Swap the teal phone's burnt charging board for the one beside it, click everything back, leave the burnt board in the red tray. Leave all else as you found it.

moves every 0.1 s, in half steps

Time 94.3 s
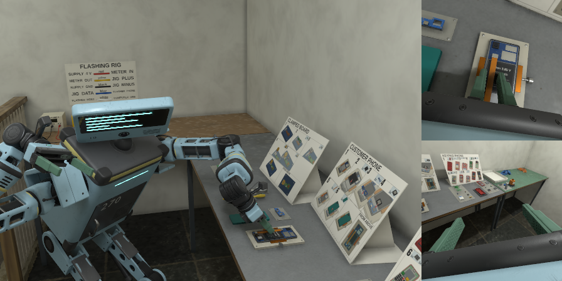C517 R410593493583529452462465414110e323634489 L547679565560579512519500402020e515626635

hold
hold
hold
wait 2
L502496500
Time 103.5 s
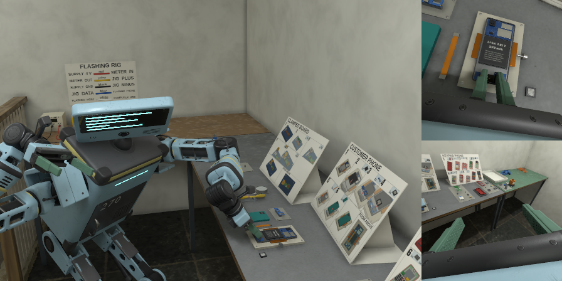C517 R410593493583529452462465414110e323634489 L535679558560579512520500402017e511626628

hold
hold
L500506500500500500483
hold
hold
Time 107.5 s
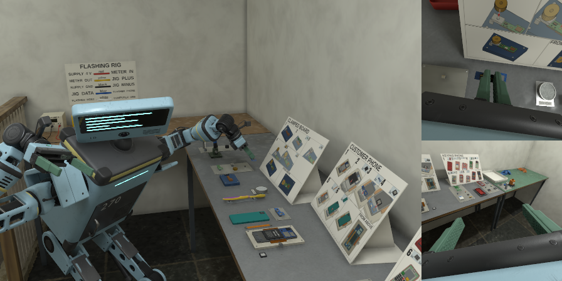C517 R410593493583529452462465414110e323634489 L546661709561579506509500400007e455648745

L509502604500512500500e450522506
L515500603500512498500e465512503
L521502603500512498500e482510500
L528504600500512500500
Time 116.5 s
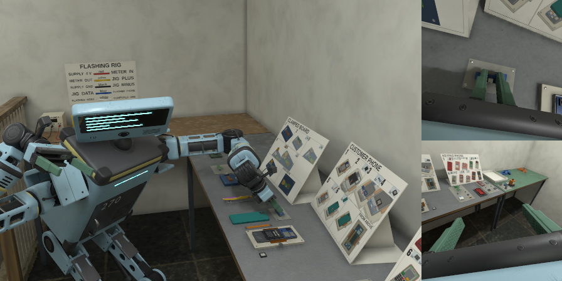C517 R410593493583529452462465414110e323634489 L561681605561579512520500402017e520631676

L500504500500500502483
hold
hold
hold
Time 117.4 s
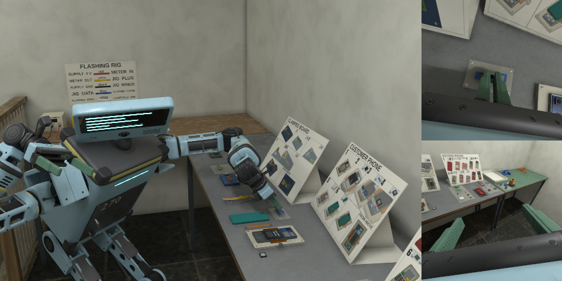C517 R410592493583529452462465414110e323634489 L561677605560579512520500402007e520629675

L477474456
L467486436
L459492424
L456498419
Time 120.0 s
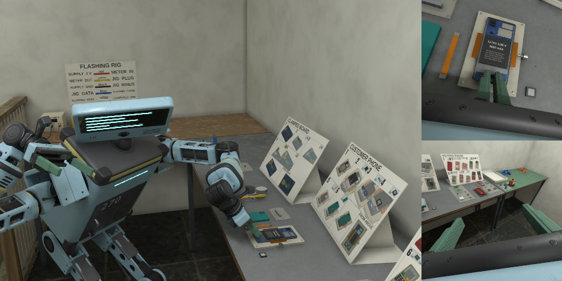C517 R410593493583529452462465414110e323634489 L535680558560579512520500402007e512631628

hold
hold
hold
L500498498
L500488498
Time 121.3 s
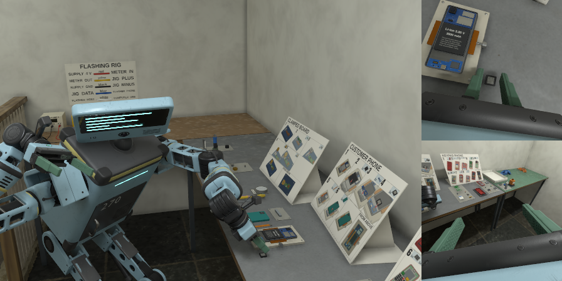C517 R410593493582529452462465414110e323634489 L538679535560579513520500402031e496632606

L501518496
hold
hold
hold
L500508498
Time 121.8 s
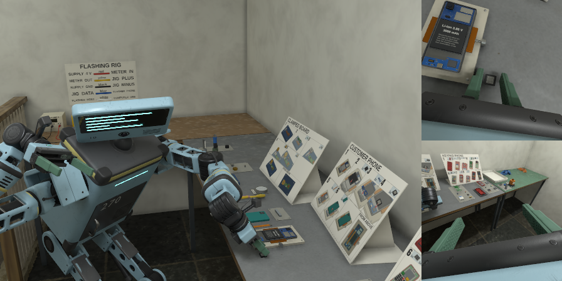C517 R410593493583529452462465414110e323634489 L538681535561579512520500402031e496633606

L502516498
L500516500
L500512500500502500500
L500508500
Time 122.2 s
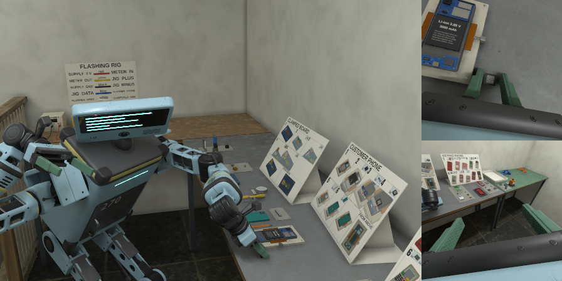C517 R410593493583529452462465414110e323634489 L538684535561579512519500402031e496635605

hold
hold
L500504500502500502479
hold
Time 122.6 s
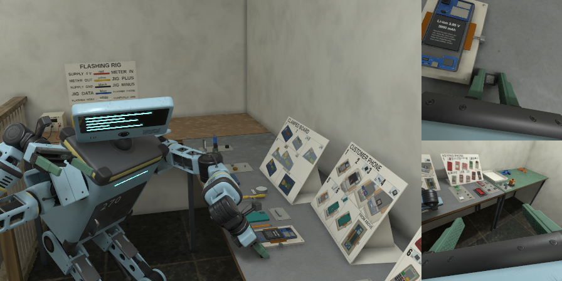C517 R410593493583529452462465414110e323634489 L538684535561579512519500402022e496635605

hold
hold
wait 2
L502492502
L501476504
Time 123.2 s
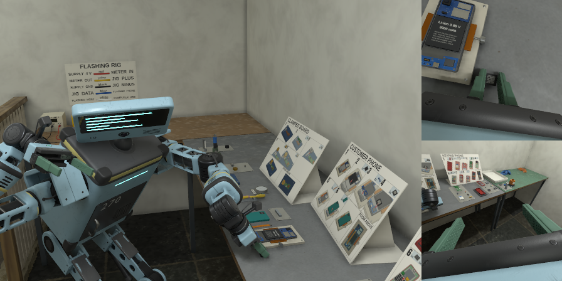C517 R410593493583529452462465414110e323634489 L538682535560579512519500402022e496635605

L500460520
L498456540
L500470559
L500486569500498500500
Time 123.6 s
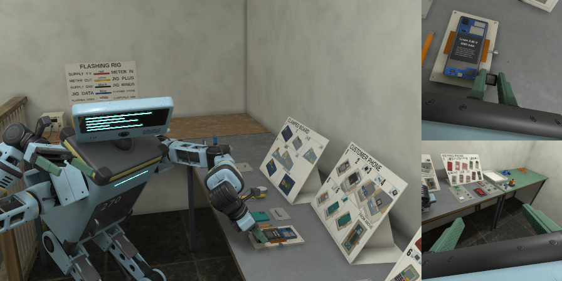C517 R410593493583529452462465414110e323634489 L538675545560579512519500402022e503630614

L499498563
L497504551
L498512528e515498528
L500516508
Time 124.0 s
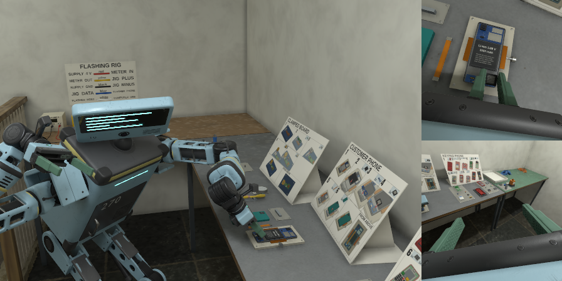C517 R410593493583529452462465414110e323634489 L537676554560579512519500402022e510629625

L500510500
hold
L500502500
hold
hold
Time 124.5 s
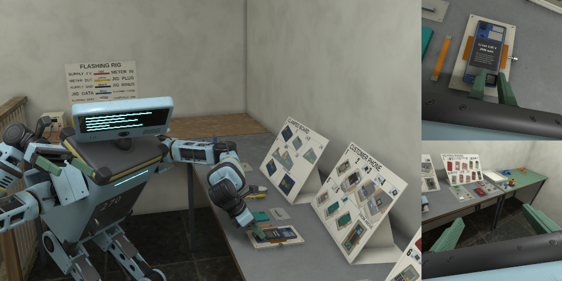C517 R410593493583529452462465414110e323634489 L537677554560579512520500402022e510629624

hold
L500502500
L500506500
L500512500
L500514498
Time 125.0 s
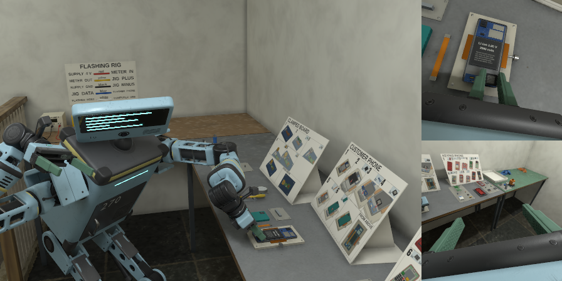C517 R410593493583529452462465414110e323634489 L538679554560579512520500402022e510630624

L500516498
L500520500
L500522500500502502500
hold
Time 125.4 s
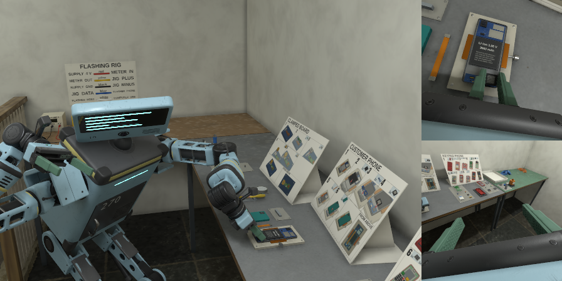C517 R410593493583529452462465414110e323634489 L538679554561578512519500402022e510631624

L500520498
hold
L500518498
L500508498
L500498498
L500496498
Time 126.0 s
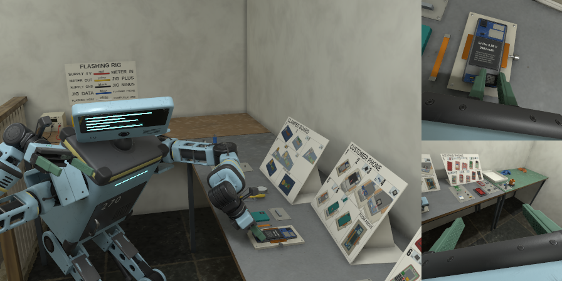C517 R410593493582529452462465414110e323634489 L538679554560579512519501402022e510630624

hold
hold
L500496498500500500510
L500496498500500500509
hold
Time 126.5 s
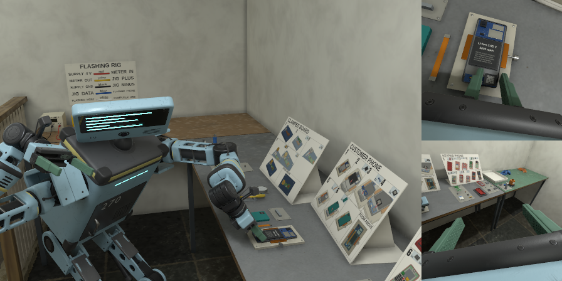C517 R410593493583529452462465414110e323634489 L538679554560579512519500402032e510630624

hold
L500494500
L500484500
L500478510500500500489
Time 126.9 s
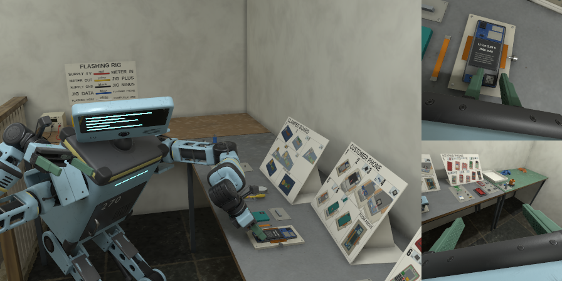C517 R410593493583529452462465414110e323634489 L538677554560579512519500402031e510629624

L502484531
L503490552
L506494569
L504498577
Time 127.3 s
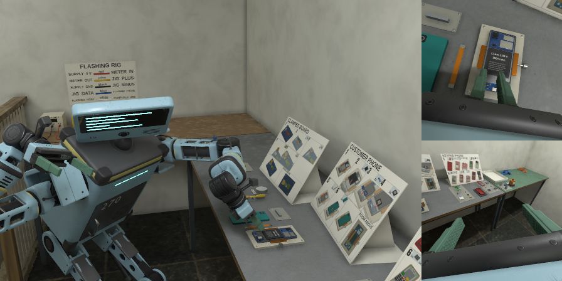C517 R410593493583529452462465414110e323634489 L538674564560579512519500402020e515628635

L504504578
L505512573
L504522560500500500500e513504556
L502526539
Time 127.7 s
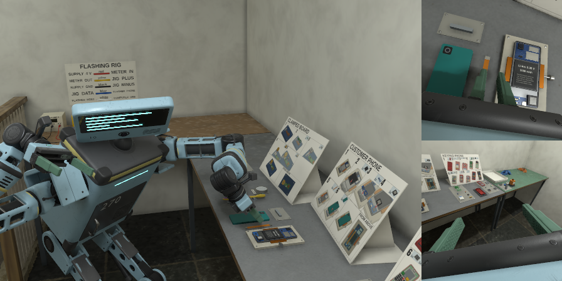C517 R410593493583529452462465414110e323634489 L539677580560579511519500402020e519629650

L501524516
L502518502
hold
hold
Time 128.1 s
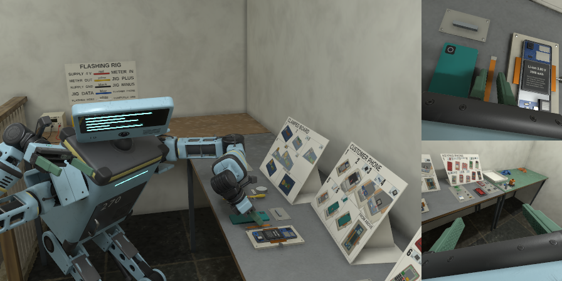C517 R410593493583529452462465414110e323634489 L539681582560579512519500402020e520630652

hold
L498508500
L498516500
L500518500
L500514500
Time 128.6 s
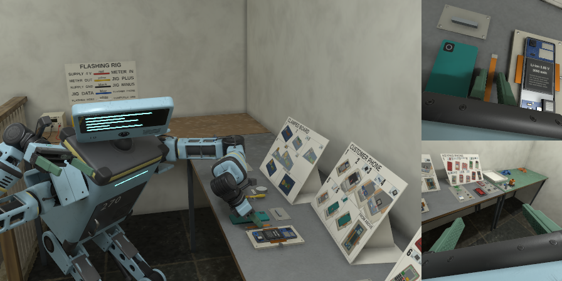C517 R410593493583529452462465414110e323634489 L539683582560579512519500402020e520631651

hold
hold
L500502500500500500480
hold
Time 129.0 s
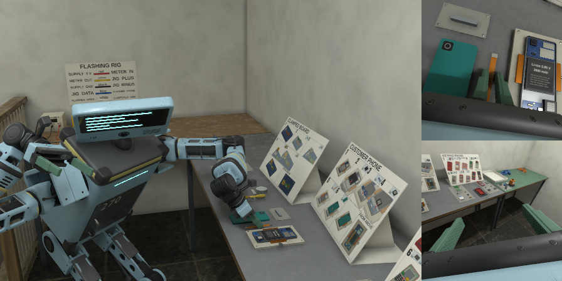C517 R410593493582529452462465414110e323634489 L539684582561579512519500402010e520632651

L500502502
hold
hold
hold
L500490502
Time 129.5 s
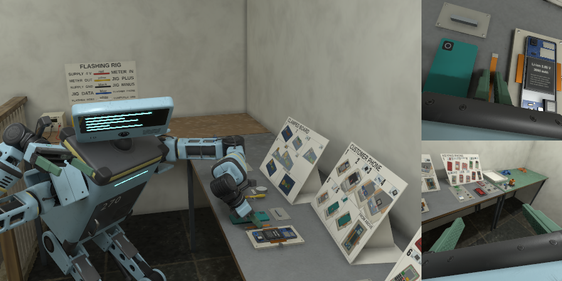C517 R410593493583529452462465414110e323634489 L539684582560579512519500402010e520632651

L502474498
L508460481
L516458463
L524470446
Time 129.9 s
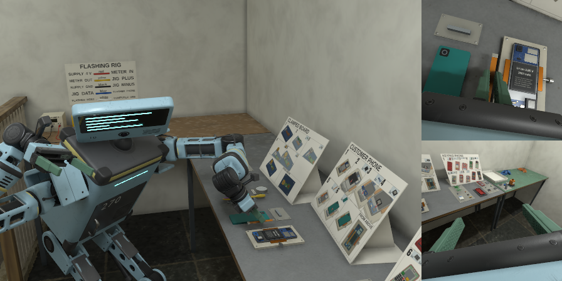C517 R410593493582529452462465414110e323634489 L542676576560579512519500402010e519629648

L526486436
L525498442
L520504455
L511512476
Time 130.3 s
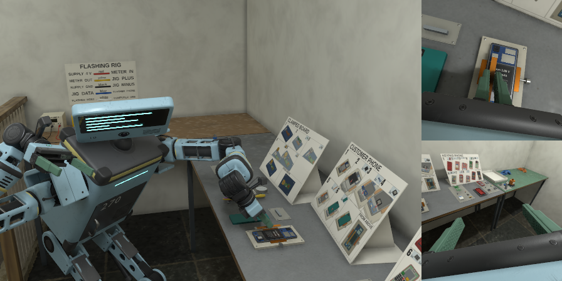C517 R410593493582529452462465414110e323634489 L546675565560579512519500402010e516629636

L504516491
L500512500
hold
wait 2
L500502500
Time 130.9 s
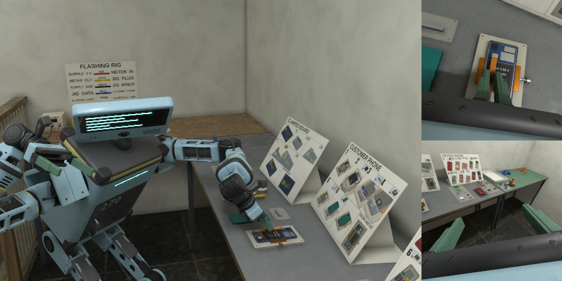C517 R410593493583529452462465414110e323634489 L546677565561579512519500402010e515630636

L502506500
L502510500
L500512500
L500516500
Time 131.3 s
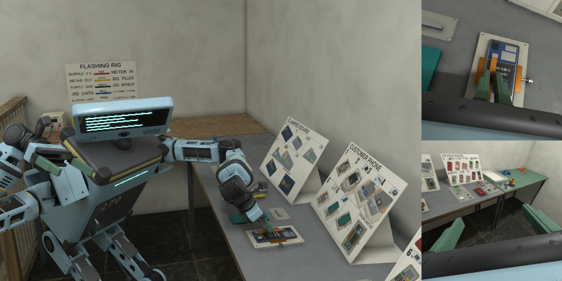C517 R410593493583529452462465414110e323634489 L547679565561579512519500402010e515631636

L500520500
hold
hold
hold
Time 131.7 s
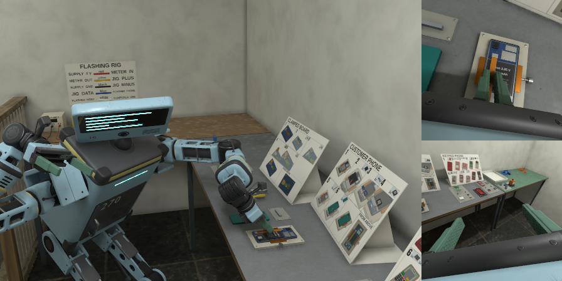C517 R410593493583529452462465414110e323634489 L546679565561578512519499402010e515631636

L500508500
L500500500e500490502
L500498500
hold
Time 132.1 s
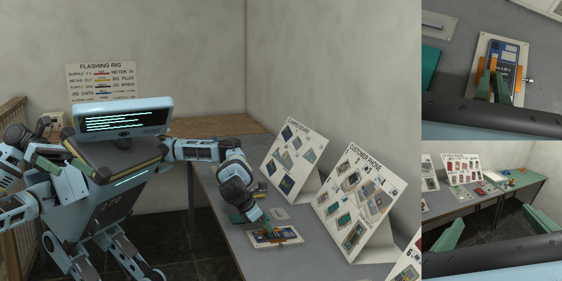C517 R410593493583529452462465414110e323634489 L546679565560579512519500402010e515630636

hold
hold
L500498500500500500510
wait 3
L500498500
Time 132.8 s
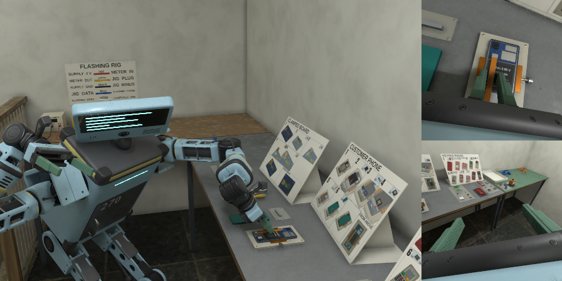C517 R410593493583529452462465414110e323634489 L546679565560579512519500402020e515630636

L500488500
L497480503500500500540
L489478522500500500540
L480482547500500500540
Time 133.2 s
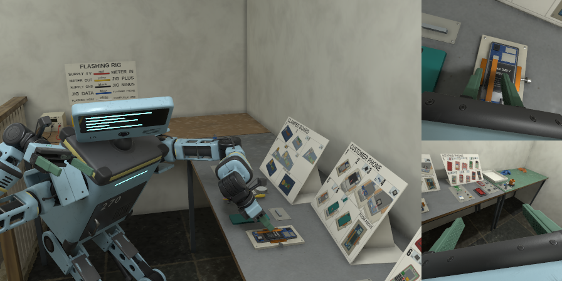C517 R410593493583529452462465414110e323634489 L545676567561579512519500402042e516628638

L470490573500500500536
L463498588e517490581
L460502594e511474582
L458504591e506476577
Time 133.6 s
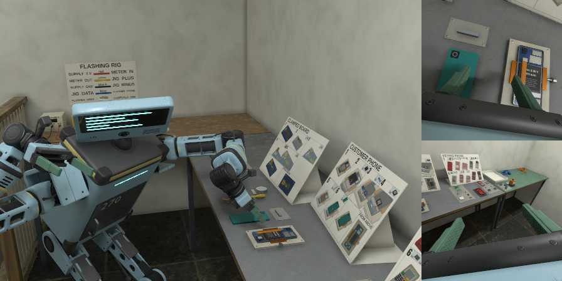C517 R410593493583529452462465414110e323634489 L538674585561579511519499402078e519625655

L465512578
L473522562
L485524534
L496522511
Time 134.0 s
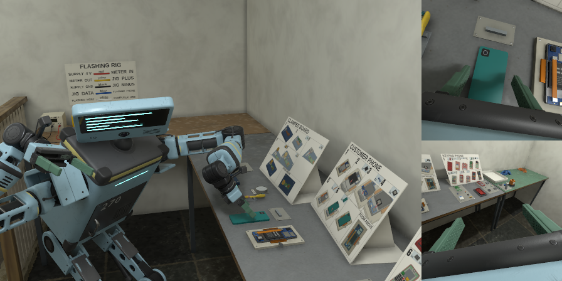C517 R410593493583529452462465414110e323634489 L532678598561579511519500402078e520625666

hold
L500504500
hold
hold
L500508498
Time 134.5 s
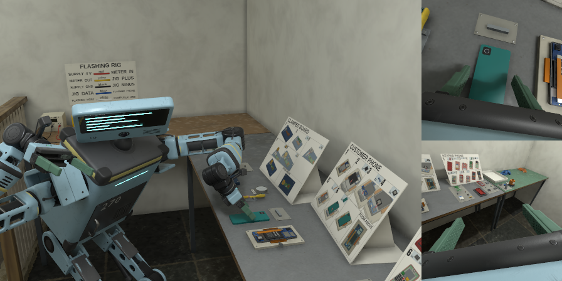C517 R410593493583529452462465414110e323634489 L532679598560579512519500402078e520626666

L500516498500502500500
L500518500
L500516500
L500510500
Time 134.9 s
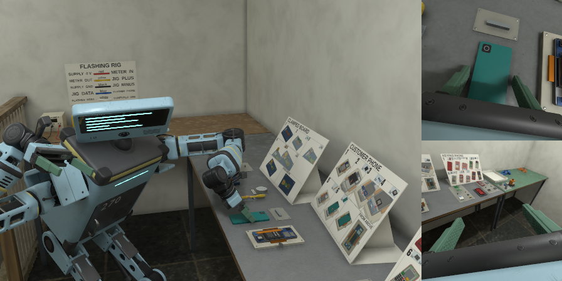C517 R410593493583529452462465414110e323634489 L532683598560579511518500402078e520628665

hold
hold
L500500500500500500478
hold
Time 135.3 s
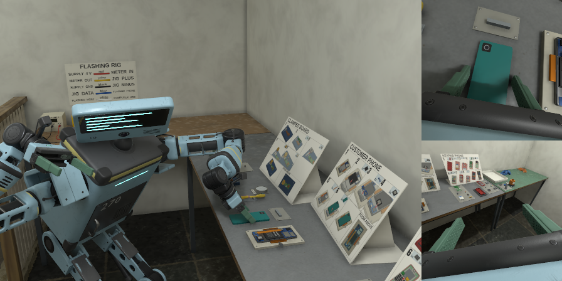C517 R410593493583529452462465414110e323634489 L532683598560579511518500402070e520628665

hold
hold
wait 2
L500486500
L503472497
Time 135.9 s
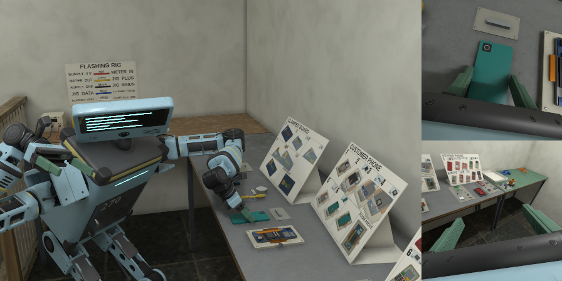C517 R410593493583529452462465414110e323634489 L532682598560579511518500402067e520628665

L510458480
L521456459
L529468439e495476448
L536486426
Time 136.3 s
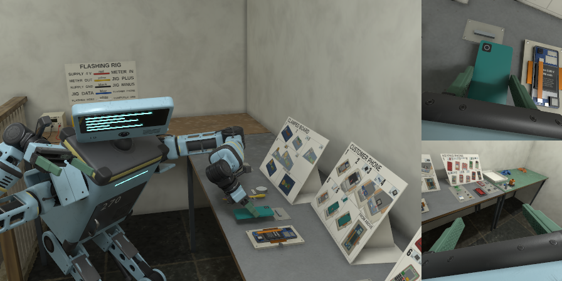C517 R410593493582529452462465414110e323634489 L536674590560579512519500402067e520623659

L539496420
L541500421
L541500421
L539504422
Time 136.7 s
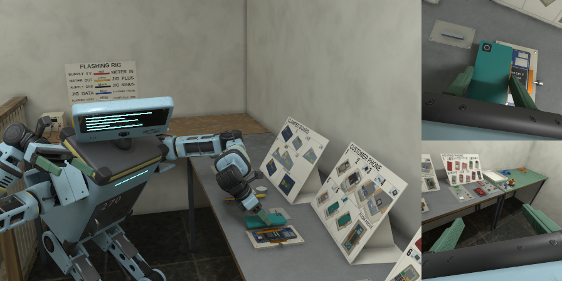C517 R410593493582529452462465414110e323634489 L545673572560579512519500402067e517624643

L533508433
L525512450500500500500
L514516472
L504518491
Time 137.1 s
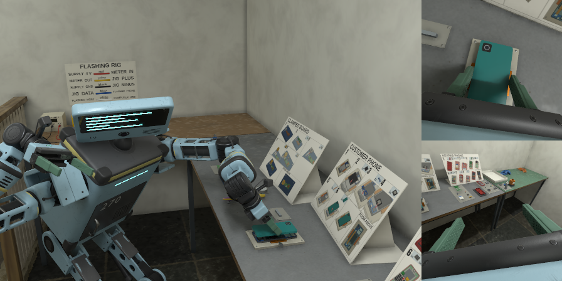C517 R410593493582529452462465414110e323634489 L550676561560579512519501402067e513626632

L500512500498500498500
L500506502
hold
hold
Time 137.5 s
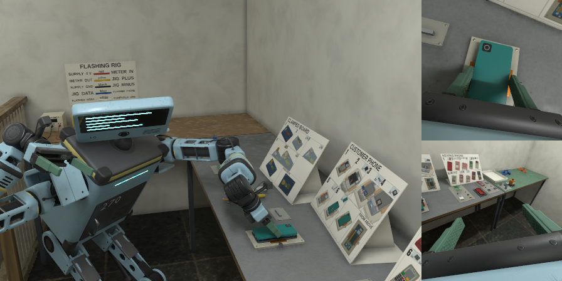C517 R410593493583529452462465414110e323634489 L550677561561579512519500402067e514627632

L500504500
L502508500
L502510500
L500512500
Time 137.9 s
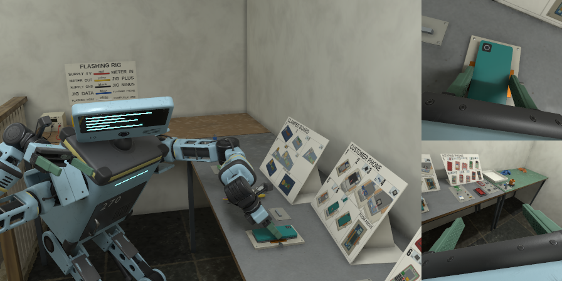C517 R410593493583529452462465414110e323634489 L551679561561579512519500402067e514628632

L500520498
L500528498
L500530500
hold
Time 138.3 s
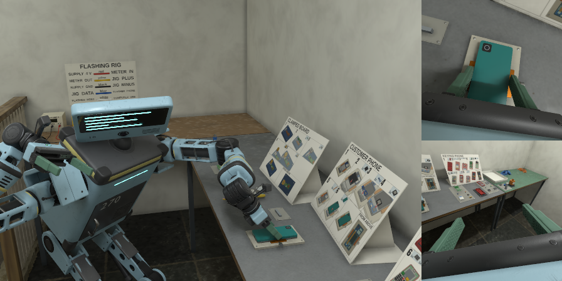C517 R410593493583529452462465414110e323634489 L550679561562577512519499402067e513629632

L500528498501500506500
hold
hold
L500512498
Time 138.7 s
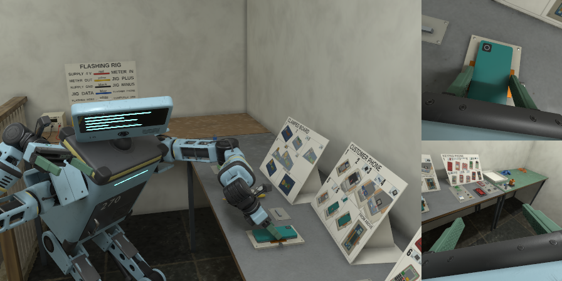C517 R410593493583529452462465414110e323634489 L550679561562578512519500402067e513629631

L500498498
L500496498
hold
hold
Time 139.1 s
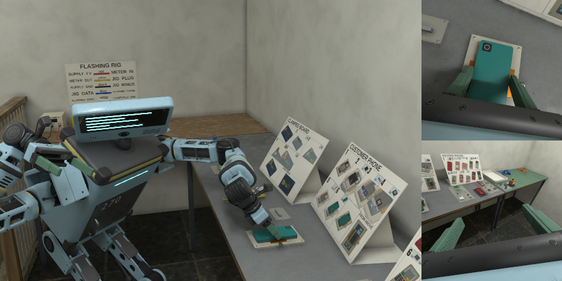C517 R410593493583529452462465414110e323634489 L550679561560579512519500402067e514629632

hold
L500496498500500500511
hold
hold
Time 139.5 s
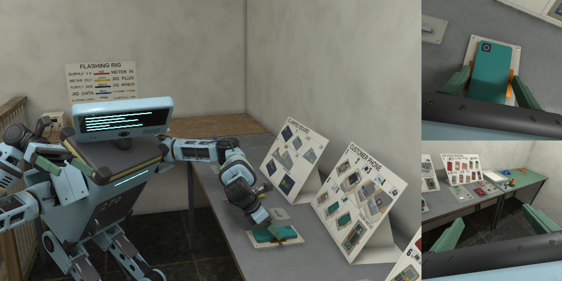C517 R410593493583529452462465414110e323634489 L551679561560579512519500402078e514629632

hold
L500498500
L500488500
L498474500
L490454498
